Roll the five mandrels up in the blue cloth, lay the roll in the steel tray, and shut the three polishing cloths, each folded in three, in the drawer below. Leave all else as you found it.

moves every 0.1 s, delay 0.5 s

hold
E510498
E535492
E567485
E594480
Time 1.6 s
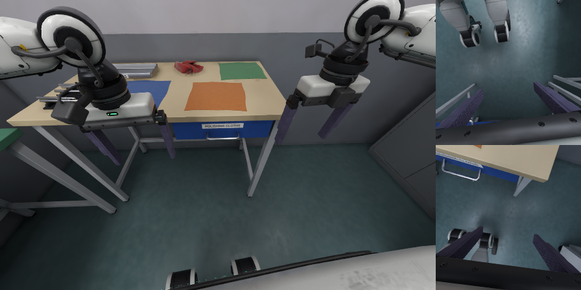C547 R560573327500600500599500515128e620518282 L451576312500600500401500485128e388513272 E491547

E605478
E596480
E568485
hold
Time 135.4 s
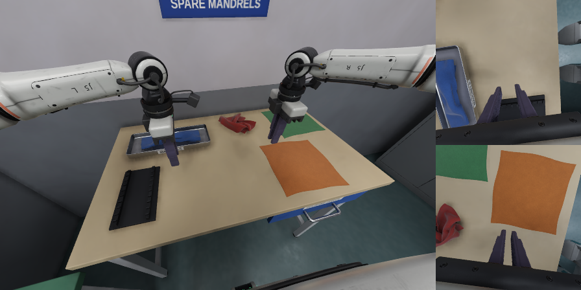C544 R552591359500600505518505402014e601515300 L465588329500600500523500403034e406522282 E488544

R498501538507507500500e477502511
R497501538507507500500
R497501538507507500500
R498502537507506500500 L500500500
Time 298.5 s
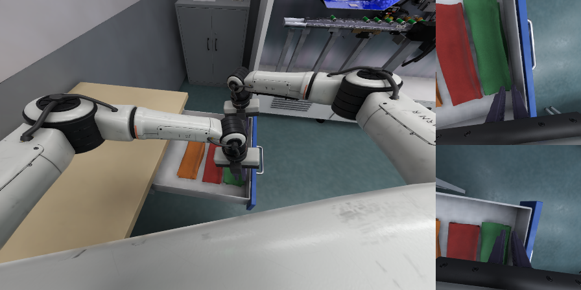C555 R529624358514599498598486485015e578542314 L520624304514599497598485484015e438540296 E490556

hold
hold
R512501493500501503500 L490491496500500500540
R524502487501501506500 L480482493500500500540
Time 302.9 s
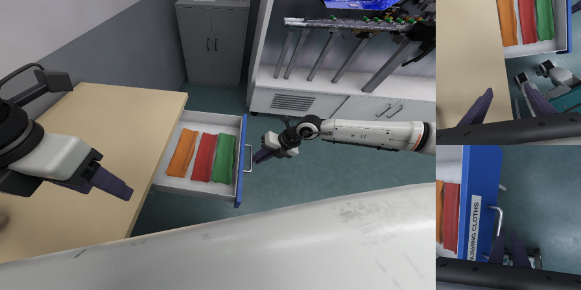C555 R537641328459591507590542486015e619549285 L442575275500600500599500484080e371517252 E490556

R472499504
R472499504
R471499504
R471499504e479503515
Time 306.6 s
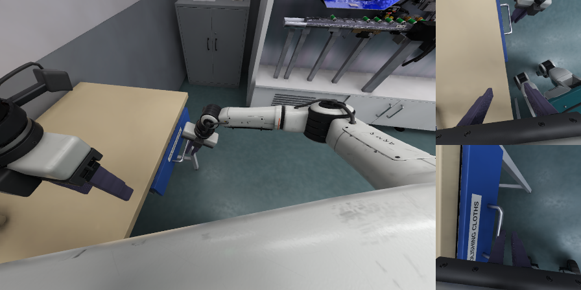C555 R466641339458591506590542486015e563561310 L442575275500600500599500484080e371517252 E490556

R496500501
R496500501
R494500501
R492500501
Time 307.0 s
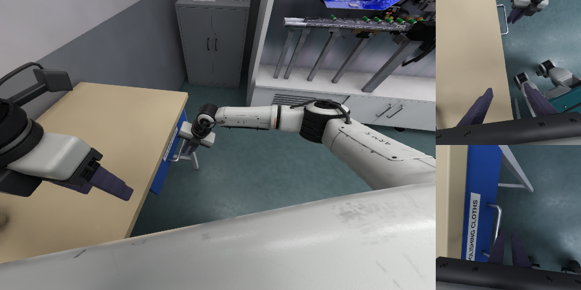C555 R463641339458590506589543486015e560561311 L442575275500600500599500484080e371517252 E490556

R500500500500500500500
R500500500
R499500500
hold
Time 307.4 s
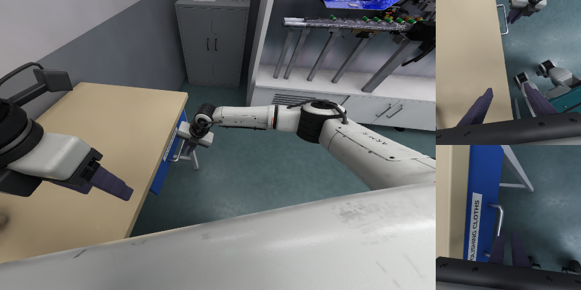C555 R462641339458591505590542486014e559561311 L442575275499600500599500484080e371517252 E490556

hold
hold
hold
R499500500501500501500
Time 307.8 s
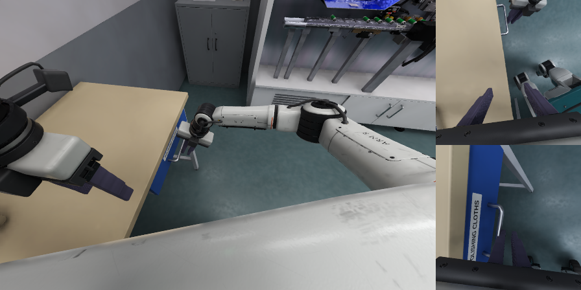C555 R463641339458591505590542486015e559561311 L442575275500600500599500484080e371517252 E490556

hold
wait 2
R501499499
R514498498
R528495497500500499540
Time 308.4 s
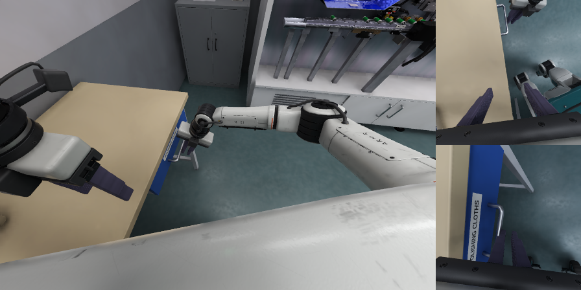C555 R463641339458590506589543486015e560561311 L442575275500600500599500484080e371517252 E490556

R531489497499500497540
R527483496499500496540
R525481496499500494540
R526480496499500494540
R527472497499500493530
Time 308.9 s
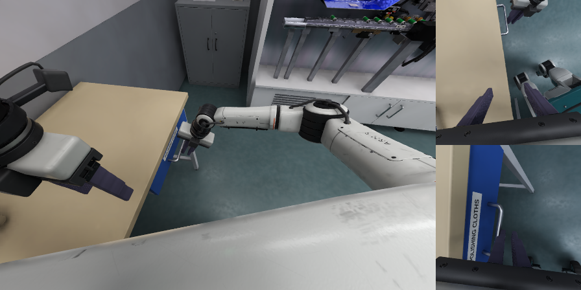C555 R469640338458591506590542486015e566560311 L442575275500600500599500484080e371517252 E490556

R528464497498500491500
R528461496498500490500
R529461496498500491500
R529461496498500491500
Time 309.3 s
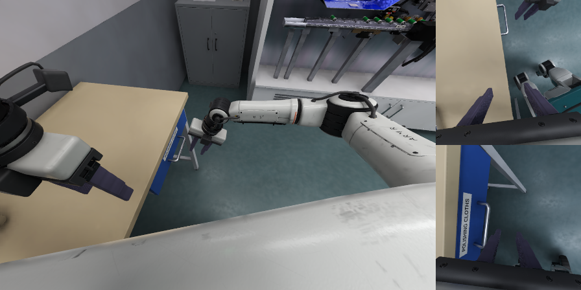C555 R480631337465593506592536486068e575554312 L442575275500600500599500484080e371517252 E490556

R529461496498500490500
R529460496498500490500
R529460496498500491500
R529460496498500491500
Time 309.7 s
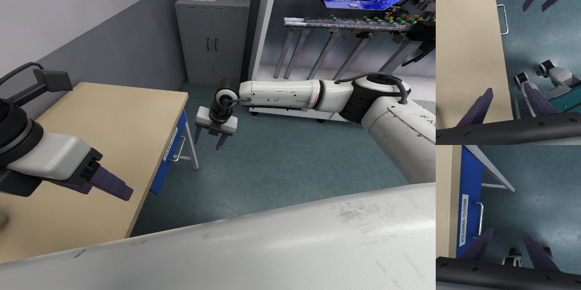C555 R491617335476597504596524485080e581543313 L442575275500600500599500484080e371517252 E490556

R527463496498500491500
R516477498499500494500
hold
hold
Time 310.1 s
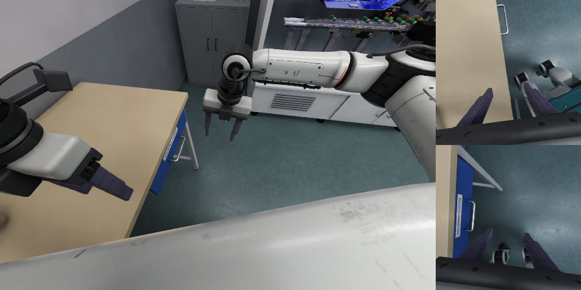C555 R506597333491600502598509484080e585532313 L442575275500600500599500484080e371517252 E490556

hold
R500500500
hold
E507500
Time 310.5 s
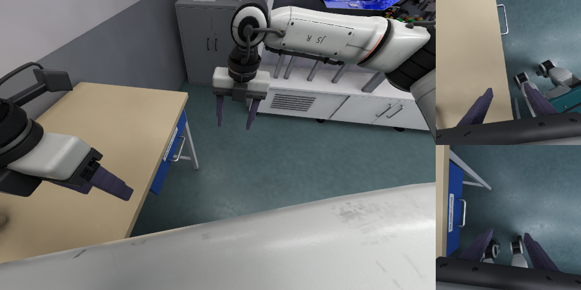C555 R513587332499600500599501484080e586526312 L442575275500600500599500484080e371517252 E490556

E527498
E556496
E588493
E617491
E638489
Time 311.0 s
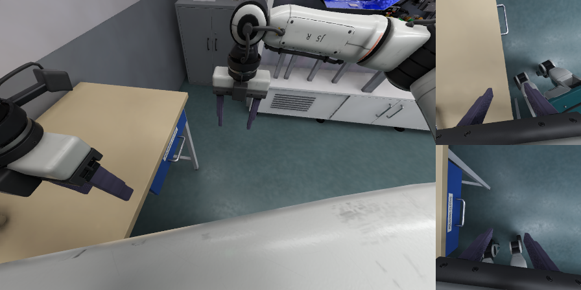C555 R515587332500600500598500483080e587526311 L442575276500600500598500483080e371517254 E491556

E649488
E650488
E640489
E619490
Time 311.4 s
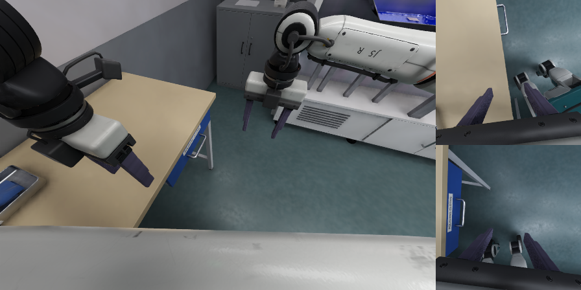C554 R544588321500600500588500453080e606526279 L458575291500600500588500453080e384517292 E509555

E591492
E556495
hold
hold
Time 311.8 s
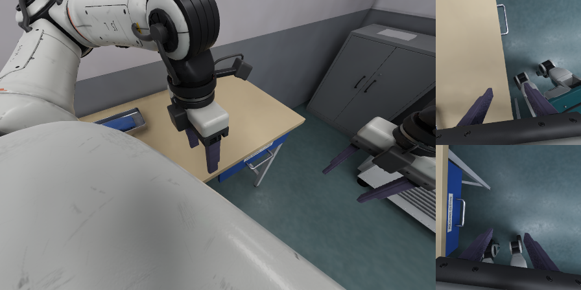C551 R591588269500600500535500406080e610527196 L506576303499600500535500406080e451518352 E550551

hold
hold
hold
hold
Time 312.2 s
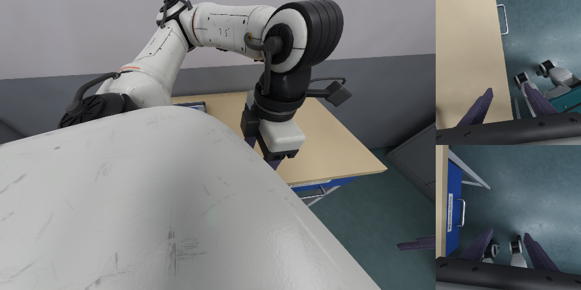C550 R597589245500600500511500401080e597528170 L523577299500600500512500401080e481519360 E564550

hold
hold
hold
hold
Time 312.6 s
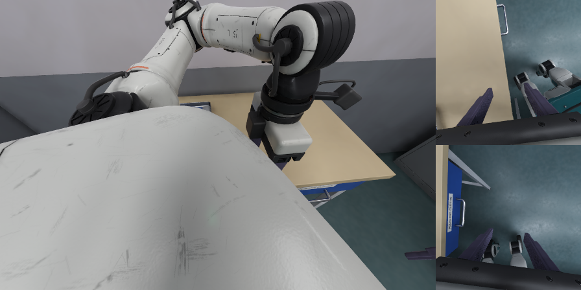C549 R597589244500600500510500401080e597528169 L524577298500600500510500401080e483519360 E565550

hold
hold
hold
hold
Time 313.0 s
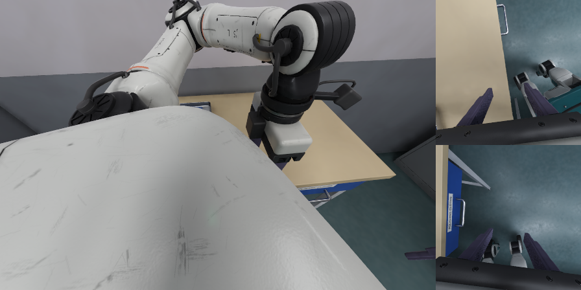C549 R597589244500600500510500401080e597528169 L524577298500600500510500401080e483519360 E565550

hold
hold
hold
hold
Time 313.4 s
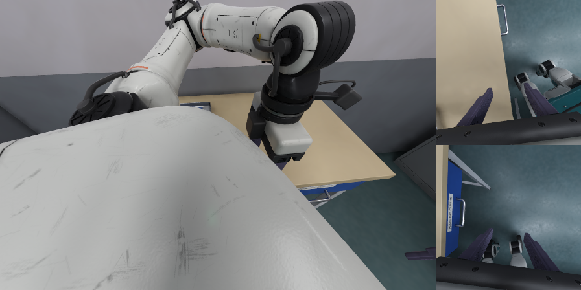C549 R597589244500600500510500401080e597528169 L524577298500600500510500401080e483519360 E565550

done
